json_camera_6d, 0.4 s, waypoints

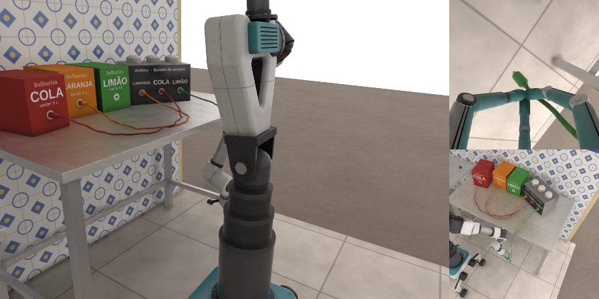R 42 331 1621, 16 66 73, 40 -73 56, 0, tips 0 -4 199, 5 3 199, -5 4 199. Base. Camera 1178, 4 -94 -33
{"arm": {"position": [0.042, 0.331, 1.621], "rotation": [-0.903, -0.199, 0.381, 0.397, -0.725, 0.563], "gripper": 0.000, "thumb": [0.000, -0.004, 0.199], "index": [0.005, 0.003, 0.199], "middle": [-0.005, 0.004, 0.199]}, "base": [0.000, 0.000, 0.000]}

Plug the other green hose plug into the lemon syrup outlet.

{"arm": {"position": [0.050, 0.375, 1.661], "rotation": [-0.890, -0.209, 0.406, 0.446, -0.587, 0.675], "gripper": 0.040, "thumb": [0.000, -0.026, 0.200], "index": [0.023, 0.013, 0.200], "middle": [-0.023, 0.013, 0.200]}, "base": [0.000, 0.000, 0.000]}
